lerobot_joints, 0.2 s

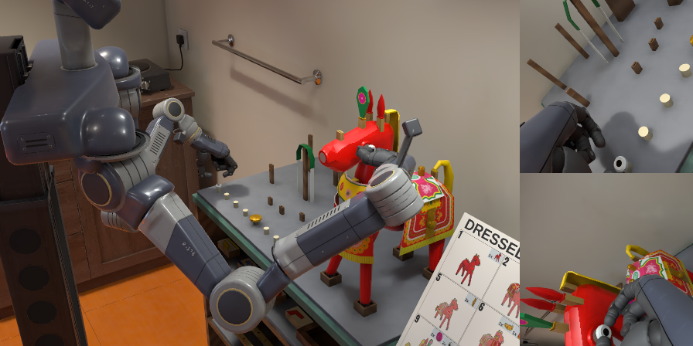R joints 42 59 -21 70 100 -95 50, 541 -213 360, -27 96 -2, 91 25 -34, 5, tips 18 32 107, 18 60 109, 6 45 65, -10 42 58, -21 41 52. L joints 104 4 -50 122 37 -100 -47, 327 369 54, 3 0 -100, -99 13 -3, 14, tips 17 -26 106, 17 -68 107, 6 -43 74, -10 -40 66, -22 -39 60. Torso joints 511. Base. Camera 134 -1200 832, 18 88 -44, 98 -21 -4
{"right_j1.pos": 41.6, "right_j2.pos": 59.0, "right_j3.pos": -21.0, "right_j4.pos": 70.2, "right_j5.pos": 100.4, "right_j6.pos": -95.1, "right_j7.pos": 50.4, "right_grip.pos": 5, "right_thumb_x.pos": 17.7, "right_thumb_y.pos": 32.3, "right_thumb_z.pos": 106.5, "right_index_x.pos": 18.3, "right_index_y.pos": 60.0, "right_index_z.pos": 108.6, "right_middle_x.pos": 6.5, "right_middle_y.pos": 44.8, "right_middle_z.pos": 64.5, "right_ring_x.pos": -9.7, "right_ring_y.pos": 41.8, "right_ring_z.pos": 57.6, "right_little_x.pos": -21.4, "right_little_y.pos": 40.7, "right_little_z.pos": 52.5, "left_j1.pos": 104.4, "left_j2.pos": 3.7, "left_j3.pos": -49.9, "left_j4.pos": 122.1, "left_j5.pos": 37.1, "left_j6.pos": -100.4, "left_j7.pos": -46.9, "left_grip.pos": 15, "left_thumb_x.pos": 16.9, "left_thumb_y.pos": -26.1, "left_thumb_z.pos": 106.3, "left_index_x.pos": 17.3, "left_index_y.pos": -67.7, "left_index_z.pos": 107.3, "left_middle_x.pos": 6.2, "left_middle_y.pos": -43.5, "left_middle_z.pos": 74.4, "left_ring_x.pos": -10.0, "left_ring_y.pos": -40.4, "left_ring_z.pos": 66.4, "left_little_x.pos": -21.7, "left_little_y.pos": -39.2, "left_little_z.pos": 59.8, "t1.pos": 511.3, "forward.pos": 0.0, "left.pos": 0.0, "turn_left.pos": 0.0}

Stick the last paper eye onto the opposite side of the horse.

{"right_j1.pos": 41.6, "right_j2.pos": 59.0, "right_j3.pos": -21.0, "right_j4.pos": 70.2, "right_j5.pos": 100.4, "right_j6.pos": -95.1, "right_j7.pos": 50.4, "right_grip.pos": 0, "right_thumb_x.pos": 17.7, "right_thumb_y.pos": 35.3, "right_thumb_z.pos": 104.5, "right_index_x.pos": 19.0, "right_index_y.pos": 54.9, "right_index_z.pos": 105.7, "right_middle_x.pos": 6.5, "right_middle_y.pos": 44.8, "right_middle_z.pos": 64.1, "right_ring_x.pos": -9.8, "right_ring_y.pos": 41.7, "right_ring_z.pos": 57.4, "right_little_x.pos": -21.4, "right_little_y.pos": 41.2, "right_little_z.pos": 52.1, "left_j1.pos": 104.5, "left_j2.pos": 3.1, "left_j3.pos": -49.8, "left_j4.pos": 121.9, "left_j5.pos": 36.6, "left_j6.pos": -100.2, "left_j7.pos": -47.6, "left_grip.pos": 15, "left_thumb_x.pos": 16.9, "left_thumb_y.pos": -26.1, "left_thumb_z.pos": 106.4, "left_index_x.pos": 17.3, "left_index_y.pos": -68.3, "left_index_z.pos": 107.5, "left_middle_x.pos": 6.1, "left_middle_y.pos": -43.5, "left_middle_z.pos": 74.6, "left_ring_x.pos": -10.0, "left_ring_y.pos": -40.4, "left_ring_z.pos": 66.6, "left_little_x.pos": -21.1, "left_little_y.pos": -39.2, "left_little_z.pos": 59.6, "t1.pos": 511.3, "forward.pos": 0.0, "left.pos": -0.2, "turn_left.pos": 0.0}
